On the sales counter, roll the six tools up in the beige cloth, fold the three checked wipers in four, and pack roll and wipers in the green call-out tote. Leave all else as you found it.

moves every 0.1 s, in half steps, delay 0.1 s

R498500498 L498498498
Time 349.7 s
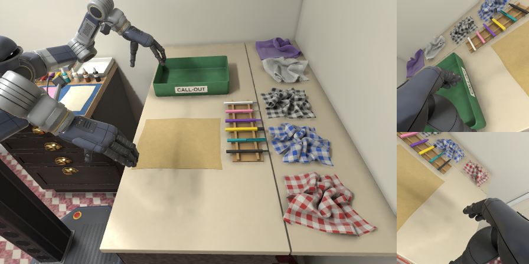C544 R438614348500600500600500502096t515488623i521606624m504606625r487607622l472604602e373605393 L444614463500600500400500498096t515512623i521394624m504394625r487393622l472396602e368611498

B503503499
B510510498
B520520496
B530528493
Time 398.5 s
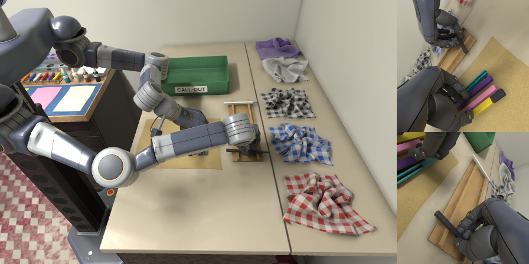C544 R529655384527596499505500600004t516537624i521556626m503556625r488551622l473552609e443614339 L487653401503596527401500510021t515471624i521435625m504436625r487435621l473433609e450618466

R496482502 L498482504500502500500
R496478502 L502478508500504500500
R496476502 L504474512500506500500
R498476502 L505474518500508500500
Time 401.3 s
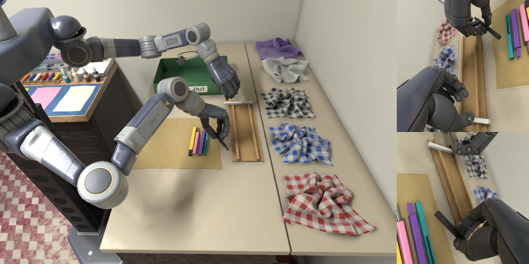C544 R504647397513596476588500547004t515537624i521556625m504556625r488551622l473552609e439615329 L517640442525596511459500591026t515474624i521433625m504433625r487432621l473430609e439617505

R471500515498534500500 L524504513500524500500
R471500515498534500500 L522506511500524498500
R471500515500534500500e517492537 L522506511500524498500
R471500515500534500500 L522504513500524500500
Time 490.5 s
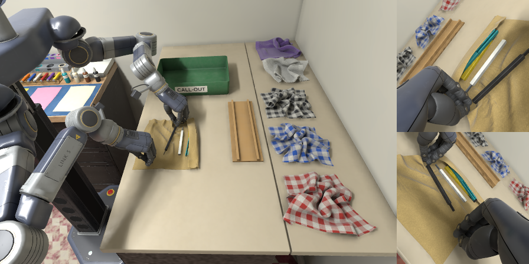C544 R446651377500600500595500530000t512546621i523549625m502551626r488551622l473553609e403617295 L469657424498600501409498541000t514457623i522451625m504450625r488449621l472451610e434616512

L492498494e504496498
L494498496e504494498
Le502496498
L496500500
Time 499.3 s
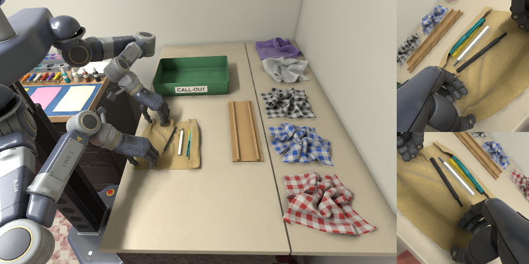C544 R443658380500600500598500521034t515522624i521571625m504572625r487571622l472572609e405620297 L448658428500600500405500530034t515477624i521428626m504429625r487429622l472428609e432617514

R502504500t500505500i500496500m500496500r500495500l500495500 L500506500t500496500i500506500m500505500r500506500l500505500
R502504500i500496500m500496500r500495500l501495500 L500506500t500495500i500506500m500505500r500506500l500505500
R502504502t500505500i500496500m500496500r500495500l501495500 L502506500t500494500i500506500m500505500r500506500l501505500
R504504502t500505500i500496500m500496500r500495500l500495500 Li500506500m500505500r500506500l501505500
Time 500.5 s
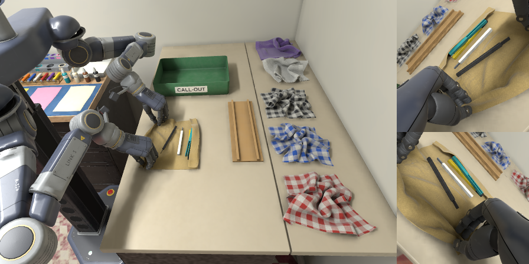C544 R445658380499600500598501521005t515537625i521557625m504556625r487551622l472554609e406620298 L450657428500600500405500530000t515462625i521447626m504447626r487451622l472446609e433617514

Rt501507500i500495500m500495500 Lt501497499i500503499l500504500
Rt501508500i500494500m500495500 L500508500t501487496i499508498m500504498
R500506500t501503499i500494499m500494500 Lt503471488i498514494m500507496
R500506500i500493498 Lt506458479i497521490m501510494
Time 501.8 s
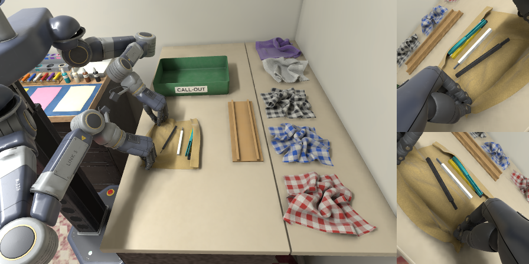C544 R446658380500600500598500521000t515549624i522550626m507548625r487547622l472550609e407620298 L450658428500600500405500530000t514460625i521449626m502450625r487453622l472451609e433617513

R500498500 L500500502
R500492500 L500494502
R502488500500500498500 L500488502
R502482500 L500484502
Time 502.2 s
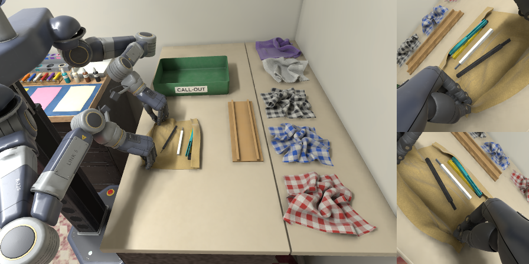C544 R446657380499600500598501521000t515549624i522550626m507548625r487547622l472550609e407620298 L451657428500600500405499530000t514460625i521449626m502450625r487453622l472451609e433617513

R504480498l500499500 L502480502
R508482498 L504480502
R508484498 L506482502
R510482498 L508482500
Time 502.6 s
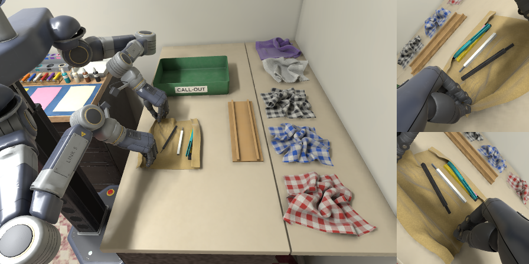C544 R448652380500600500598500521000t515549624i522550626m507548625r487547622l472549609e408618298 L452652428500600500405499530000t514460625i521449626m502450625r487453622l472451609e433615514

R510482498t500494501i499500500m497502500r500504500l501504500 L510482500
R508486498 L508486502
R506490498l500504500 L506490502
R504492500t500496500m499503501 L502492500
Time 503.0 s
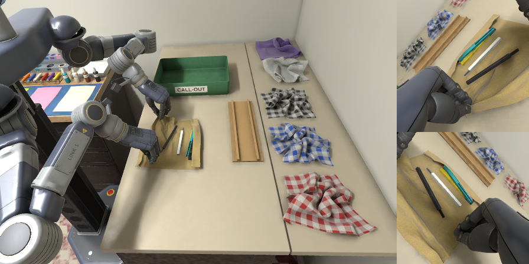C544 R450649379500600500598500521000t514547624i522552626m504548625r487550622l473552609e409616298 L454649428500600500405499530000t514460625i521449626m502450625r487453622l472451609e434614514

Rt500498499i500498499m499502501 L500494500
Rt500497499
Ri500499500m499503501
R498498500t500499500i500499500m499502501
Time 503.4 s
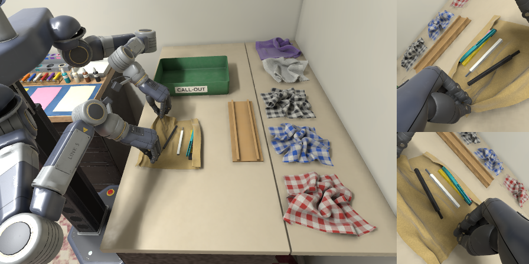C544 R451649379500600500598500521000t514547622i522551626m503549625r487551622l472553609e410616298 L454648428500600500405499530000t514460625i521449626m502450625r487453622l472451609e434613514

hold
Rt500499500
Rt500497500i500501500m499504501r500502500l500502500
Rt500484502i502511502m498514503r500512501l498511502
Rt500470502i501525502m499527503r500523501l499522501
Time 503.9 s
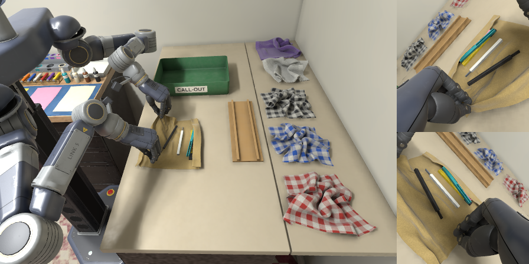C544 R451648379500600500598500521000t513545622i523551626m502551626r487552622l472554609e410616298 L454649428500600500405499530000t514460625i521449626m502450625r487453622l472451609e434613514

Rt501467501i502529502m500528501r499528500l500526500
Rt500477500i500523499m501520499r499519499l501517499
Rt500489499i498513497m502510498r501510499l501511498
Rt501497500i498505498r501503499l501505499
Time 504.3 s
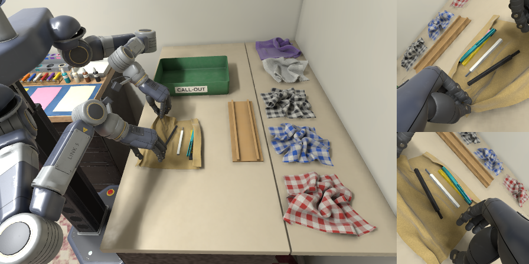C544 R451648379500600500598500521050t513514624i524577628m501579627r486579623l471579610e410616298 L454649428500600500405499530000t514460625i521449626m502450625r487453622l472451609e434613514

Rt501500500
Ri499500500
hold
Rt501501500i499499499m501499499
hold
Rt501501501
hold
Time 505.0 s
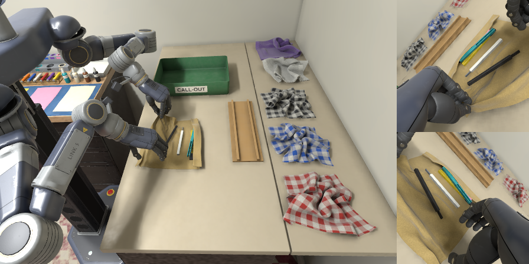C544 R451648379500600500598500521055t515512624i521581625m504581625r487582622l472584609e410616298 L454649428500600500405499530000t514460625i521449626m502450625r487453622l472451609e434613514

hold
R496502502
R494504504
R492506504500502500500
R490508506
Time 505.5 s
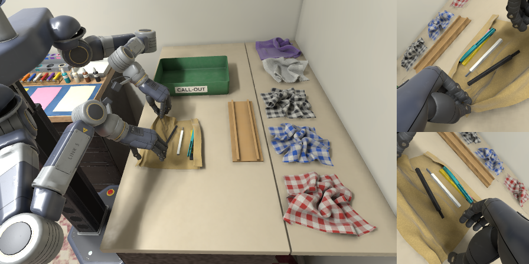C544 R450649379500600500598500521054t515512625i521581625m504581625r487582622l472584609e410616298 L454649428500600500405499530000t514460625i521449626m502450625r487453622l472451609e434613514

R486510507500504500500
R486512507498504502500e512500504
R486514505498504502500e510498504
R488514506500504500500
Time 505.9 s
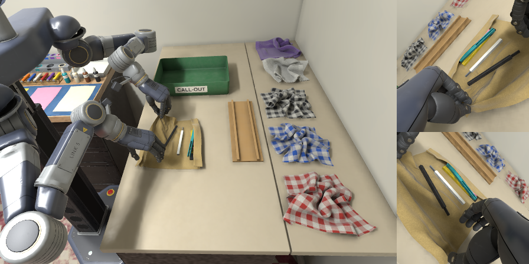C544 R447652381499600499598501518054t515512625i521581625m504581625r487582622l472584609e412617300 L454649428500600500405500530000t514460625i521449626m502450625r487453622l472451609e434613514

R492512504
R494512502
R496512502
R498512502
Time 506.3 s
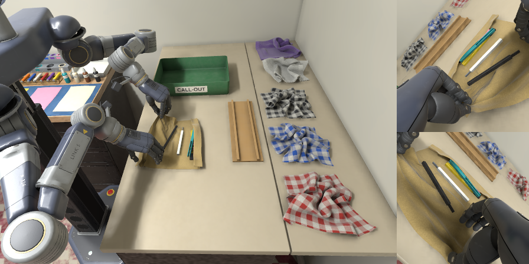C544 R446655381499600500598501517054t515512625i521581625m504581625r487582622l472584609e411618300 L454649428500600500405499530000t514460625i521449626m502450625r487453622l472451609e434613514

R498510500
R498506500
R498504500
hold
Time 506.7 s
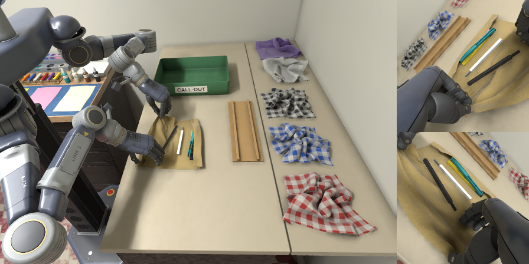C544 R446657381499600500599501517054t515512625i521581625m504581625r487582622l472584609e410620300 L454649428500600500405499530000t514460625i521449626m502450625r487453622l472451609e434613514

hold
hold
R498502500
hold
R498504500
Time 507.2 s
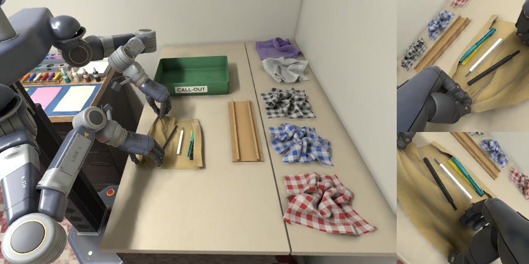C544 R446658381499600500598501517054t515512625i521581625m504581625r487582622l472584609e410620300 L454649428500600500405500530000t514460625i521449626m502450625r487453622l472451609e434613514

hold
R498506500
hold
Ri500500501m500501501
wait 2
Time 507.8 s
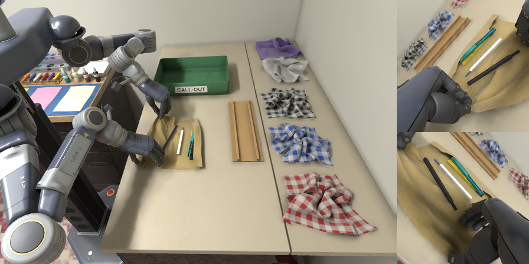C544 R447658381500600500599500517054t515512625i521581626m504581625r487582622l472584609e410620300 L454649428500600500405500530000t514460625i521449626m502450625r487453622l472451609e434613514

hold
Rt500505500i500495500m500495501r500495500l500495500
R498506500m500495500
Ri500495500m500495500r500495500l500495500
Rt500505500i500494500m500495500r500495500l500495500
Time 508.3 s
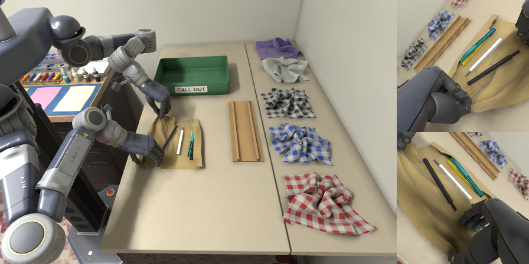C544 R447658381500600500599500517049t515514625i521578626m504578625r487578622l472580609e410620300 L454649428500600500405500530000t514460625i521449626m502450625r487453622l472451609e434613514

R496506500m500495500r500495500l500495500
Rt500504500i500494500m500495500r500495500l500495500
Rt500505500i500494500m500495500r500495500l500495500
Rt500505500i500493500m500495500r500495500l500495500
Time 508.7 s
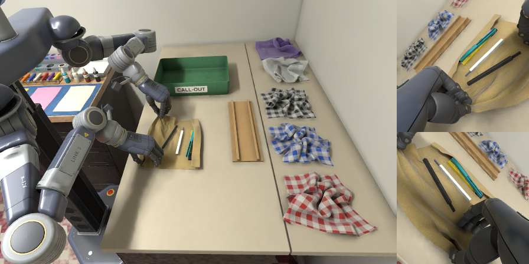C544 R447658381500600500599500517041t515517625i521573626m504573625r487572622l472574609e410620300 L454649428500600500405500530000t514460625i521449626m502450625r487453622l472451609e434613514

Rt500505500i500493500m500495500r500495500l500495500
Rt500506500i500493500m500495500r500495500l500495500
R496508500t500506500i500493500m500495500r500495500l500495500
Rt500506500i500493500m500495500r500495500l500495500
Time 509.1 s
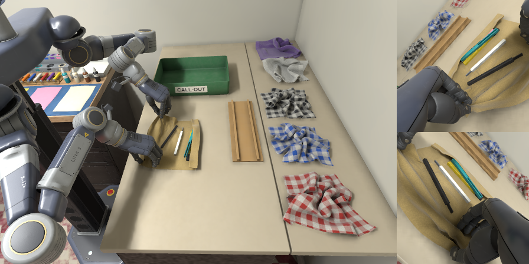C544 R447657381500600500599500517030t515522625i521567626m504567625r487566622l472568609e410620300 L454649428500600500405500530000t514460625i521449626m502450625r487453622l472451609e434613514

Rt500507500i500493500m500495500r500495500l500495500
R496506498t500507500i500492500m500495500r500495500l500495500
Rt501507499i500492499m500495500r500495500l501495500
Rt500507499i500492499m500495500r500495500l501494500
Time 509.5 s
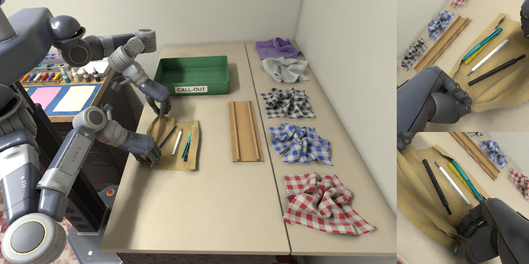C544 R447657381500600500599500517014t515530625i521558626m504560626r487560622l472561609e410620300 L454649428500600500405500530000t514460625i521449626m502450625r487453622l472451609e434613514

Rt500506500i500492499m500495500r500495500l500495500
R496506500m500495500r500495500l500495500
Rt500505500i500494499m500495500r500495500l500495500
Rt500507500m500495500r500495500l500495500
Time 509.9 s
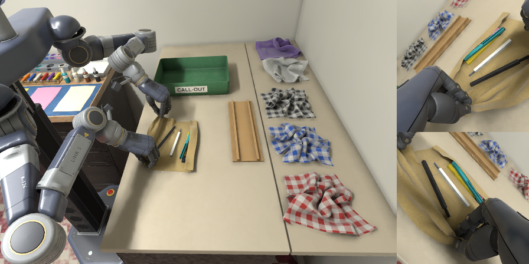C544 R447657381500600500599500517004t515535625i521552626m504555625r487554622l472556609e410620300 L454649428500600500405500530000t514460625i521449626m502450625r487453622l472451609e434613514

Rt500504499m500494499r500494500l500494500
Rt500503499m500496500
Rt502518494i498490496m500495497
R496506498t504533486i497483492m501492495
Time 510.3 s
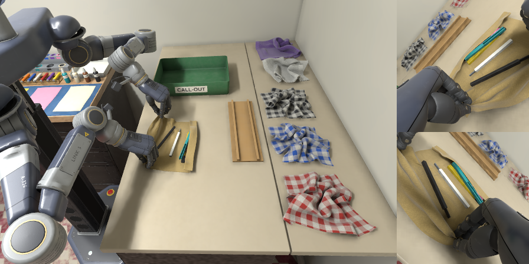C544 R447657382500600500599500517002t514534625i522550626m504551626r487547622l472549609e410620300 L454649429500600500405500530000t514460625i521449626m502450625r487453622l472451609e434613514

Rt506544477i497477488m501489493
hold
R498506500
Rm502489494
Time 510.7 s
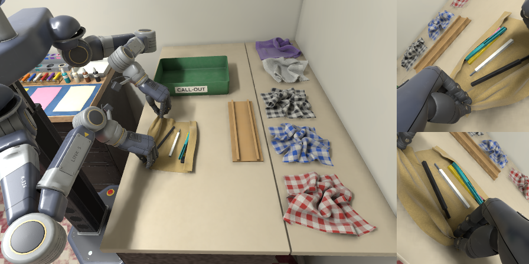C544 R447657381499600500598501517000t514537625i521550626m502551625r487547622l472548609e410620300 L454649428500600500405500530000t514460625i521449626m502450625r487453622l472451609e434613514

hold
R500506500i497476488m503489495
hold
R500508498
R500508500m500489494
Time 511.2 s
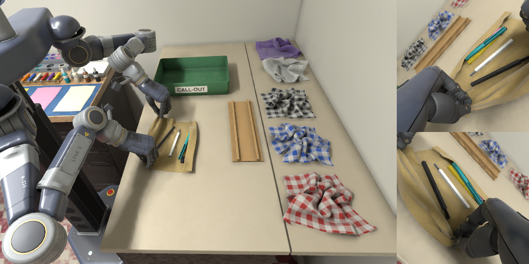C544 R447657381500600500599500517000t514537625i522550625m506550625r487547622l472548609e410620300 L454648428500600500405500530000t514460625i521449626m502450625r487453622l472451609e434613514

Rt506542477
hold
R500506500
R500506498
hold
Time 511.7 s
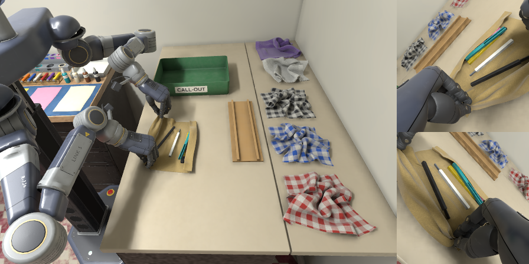C544 R447657382499600500598501517000t514537625i521550625m504550625r487547622l472548609e411620300 L454649428500600500405500530000t514460625i521449626m502450625r487453622l472451609e434613514

hold
R500506500
hold
R500508498
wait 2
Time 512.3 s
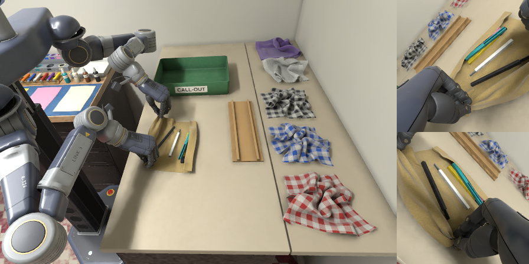C544 R447657382499600500598501517000t514537625i521550625m504550625r487547622l472548609e410620300 L454648428500600500405500530000t514460625i521449626m502450625r487453622l472451609e434613514

R500506500
hold
hold
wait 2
R500500500
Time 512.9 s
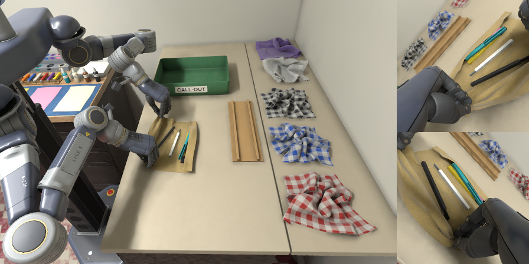C544 R447657382499600500598501517000t514537625i521550625m504550625r487547622l472548609e411620300 L454649428500600500405500530000t514460625i521449626m502450625r487453622l472451609e434613514

R500502498
R500498498
R498490498
R500486498
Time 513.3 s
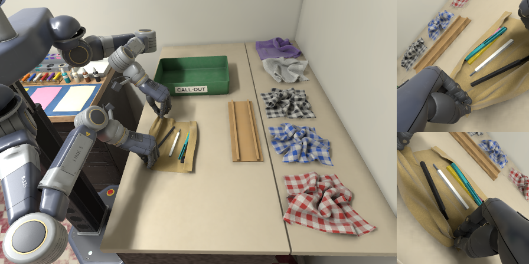C544 R448657381499600500599501517000t514538625i521550626m504550625r487547622l472548609e411620300 L454649428500600500405499530000t514460625i521449626m502450625r487453622l472451609e434613514

R504482498
R506480498500498500500
R506480496
R508482496500498500500
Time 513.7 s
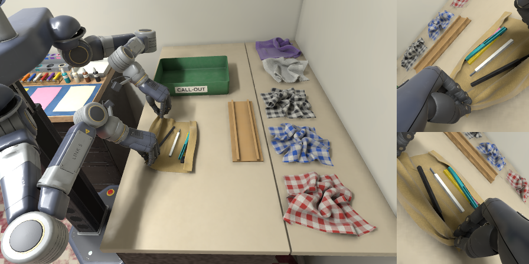C544 R449653381499600500598501518000t514538625i521550626m504550625r487547622l472548609e411618300 L454648428500600500405500530000t514460625i521449626m502450625r487453622l472451609e434613514

R508482498500496498500
R506484498500496498500
R506488498500498500500
R504492498500498500500
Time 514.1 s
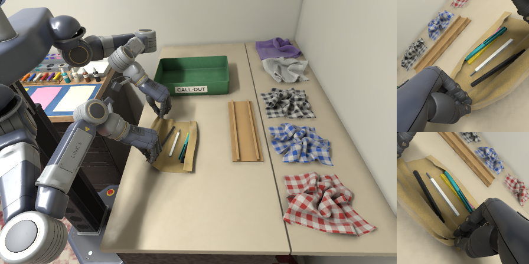C544 R451649380499600500598501520000t514538625i521550626m504550625r487547622l472548609e412616299 L454649428500600500405500530000t514460625i521449626m502450625r487453622l472451609e434613514

R502494500
hold
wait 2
R500498500 L500498500
R502498498 L504496500
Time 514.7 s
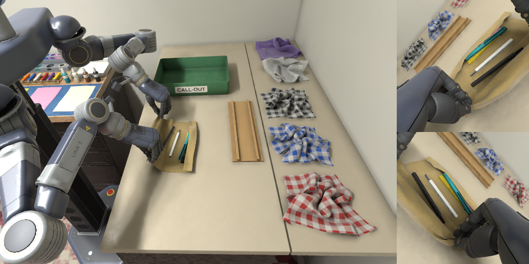C544 R452649380500600500598501521000t514538625i521550626m504550625r487547622l472548609e412616299 L454649428500600500405499530000t514460625i521449626m502450625r487453622l472451609e434613514

R506496498 L508496500
R508494496 L512494498
R512494496 L516492499498498500500
R514492495e500490496 L518492499
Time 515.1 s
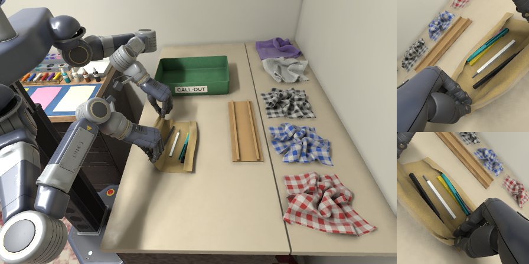C544 R453648380499600500598501521000t514538625i521550626m504550625r487547622l472548609e411616299 L456648428500600500405500530000t514460625i521449626m502450625r487453622l472451609e434613513

R516492495500498498500 L518492499
R516492495 L518492499
R514492497 L518492499
R514492497 L520492499
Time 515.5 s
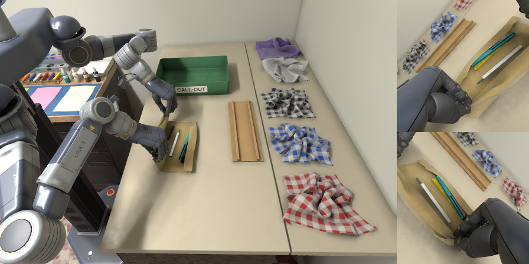C544 R458646378500600500598500522000t514538625i521550626m504550625r487547622l472548609e412614299 L462646428499600500404500529000t514460625i521449626m502450625r487453622l472451609e435612513

R516492495 L520492499
R516492495 L518492499
R516494497 L518492499
R518496497 L520494499e504490498
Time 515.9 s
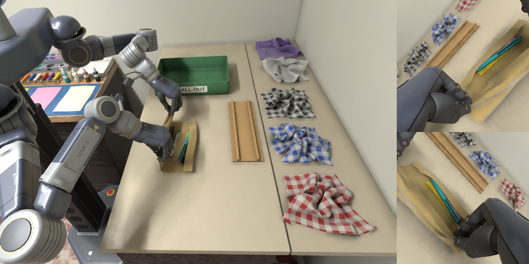C544 R461645377500600500598500522000t514538625i521550626m504550625r487547622l472548609e412614299 L466644427499600500404500530000t514460625i521449626m502450625r487453622l472451609e436612512

R518498497500500500500 L520496499
R518498497500500502500 L520498499
R518498497 L520500499500500502500
R518500497 L520500499
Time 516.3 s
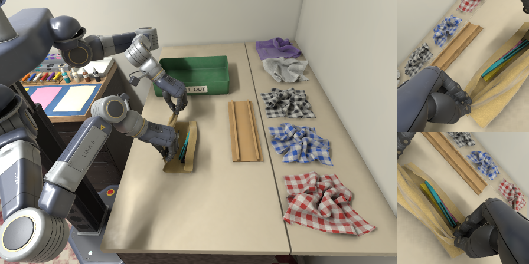C544 R466644377499600500598501522000t514538625i521550626m504550625r487547622l472548609e414613300 L471644427499600500404499530000t514460625i521449626m502450625r487453622l472451609e437610511

R516500499e504492500 L520498499
R516498499500500502500 L520498499
R518498497 L520500499502500500500
R518498497 L520500499
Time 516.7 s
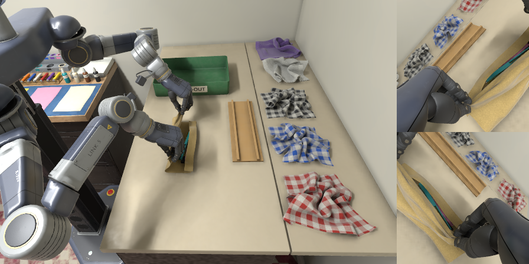C544 R471645376498600500598502522000t514538625i521550626m504550625r487547622l472548609e415612300 L476644426498600500405498530000t514460625i521449626m502450625r487453622l472451609e438610510

R518500499498500500500 L520498499500500502500
R516500499 L520498501
R514498499 L518500501
R512498498500500500500 L514500499
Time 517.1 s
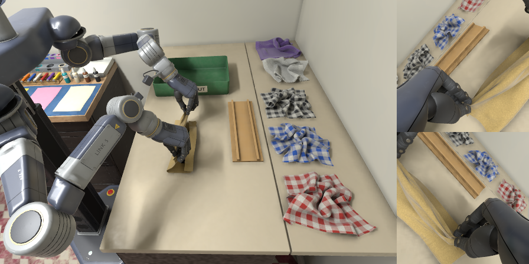C544 R475645376498600499598503522000t514538625i521550626m504550625r487547622l472548609e417612302 L481644426497600500405497530000t514459625i521449626m502450625r487453622l472451609e439610508

R506498498 L508498498
R504498498 L504498500
R500498498500500500500
R498500500 L500500502
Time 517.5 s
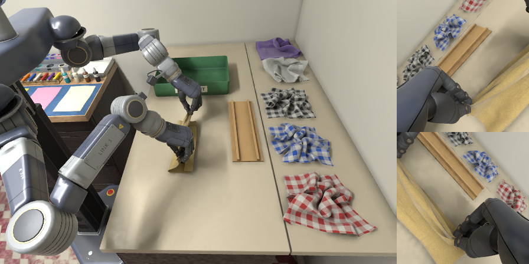C544 R477644376497600499598503522000t514538625i521550626m504550625r487547622l472548609e417612302 L483644425497600500405497530000t514459625i521449626m502450625r487453622l472451609e439610508

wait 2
R498498500
hold
R500498500 L500498500
R504500500 L504500500502500502500
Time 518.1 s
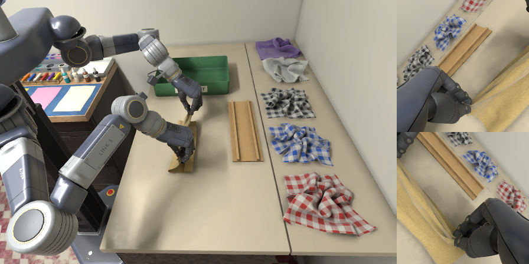C544 R477645376497600499598503522000t514538625i521550626m504550625r487547622l472548609e417612302 L484644425497600500405497530000t514459625i521449626m502450625r487453622l472451609e439610508

R508502500500500502500 L508502500e504492496
R512502500 L514502501
R516502499 L518502501
R520502499 L518504499
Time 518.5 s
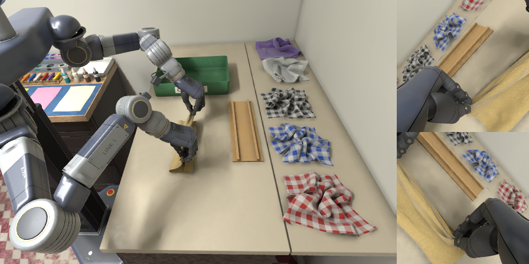C544 R480645376496600499597504522000t514538625i521550626m504550625r487547622l472548609e419611303 L486644425496600501405496530000t514459625i521449626m502450625r487453622l472451609e440609507

R520502499 L518504499502500500500
R520504499500500502500 L520504499
R520504499 L520502499
R518502501 L518504499500500502500
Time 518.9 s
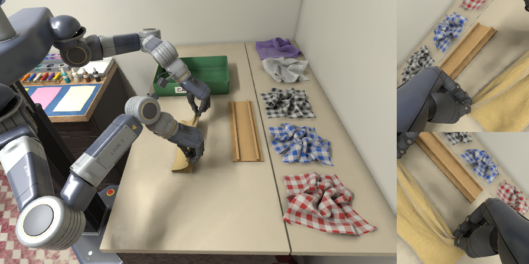C544 R485646375495600499597505522000t514538625i521550626m504550625r487547622l472548609e421612305 L492646425495600502405495530000t514459625i521449626m502450625r487453622l472451609e441609505

R518504501e510494506 L518506499
R518506499 L518506499
R518506499 L516508499
R518506499500500500500 L516510501e504498492
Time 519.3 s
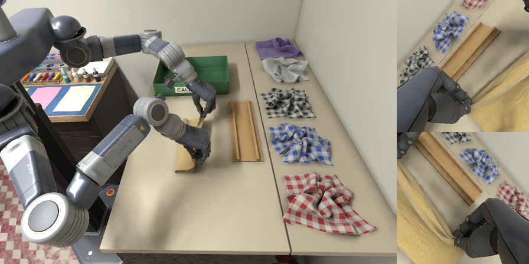C544 R489648375495600499597505522000t514538625i521550626m504550625r487547622l472548609e422611306 L496647424494600502405494530000t514459625i521449626m502450625r487453622l472451609e442610503

R518508499 L516510501
R516510501 L516508499
R514508501 L514510499
R512506498 L512508500
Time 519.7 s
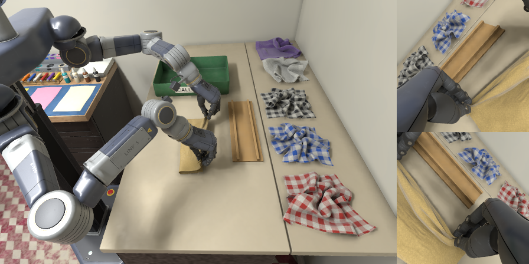C544 R493650375494600499597506522000t514538625i521550626m504550625r487547622l472548609e424612307 L500650424494600502405494530000t514459625i521449626m502450625r487453622l472451609e443610502

R508504500 L508504500
R504502500 L502502500
hold
hold
